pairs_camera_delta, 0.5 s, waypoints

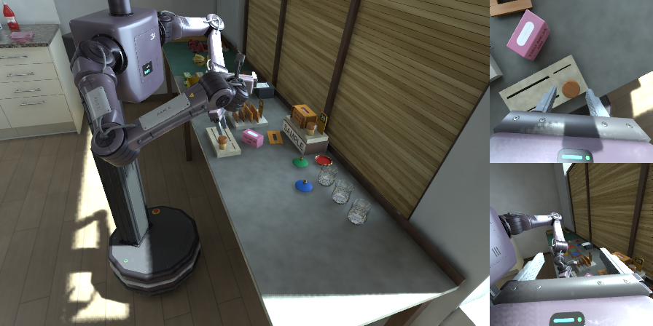R -32 -299 976, 0 -56 83, 99 10 7, 110. L -109 -165 1437, 20 81 55, -23 59 -78, 58. Base. Camera 1691, 6 -79 -61

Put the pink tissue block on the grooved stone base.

R: position x=+0 y=+0 z=+0 | L: position x=+0 y=-7 z=-6 rotation rx=+0.1 ry=-0.1 rz=+0.1 | base forward=+0 left=+1 turn_left=+0.0
